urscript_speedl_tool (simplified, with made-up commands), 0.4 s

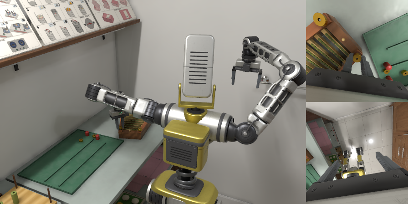R 462 526 1340, 0 100 0, 90 0 -44, 110. L -214 884 1541, 0 100 0, -88 0 -47, 23. Base. Camera 960, 0 42 91, 100 1 0

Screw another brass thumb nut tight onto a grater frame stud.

right: speedl(in_tool([0.000, 0.000, 0.000, 0.00, 0.00, 0.00]), a=5)
right: rq_move(0)
left: speedl(in_tool([0.001, 0.000, 0.001, 0.00, 0.00, 1.97]), a=5)
left: rq_move(255)
set_base([0.000, 0.000, 0.000])
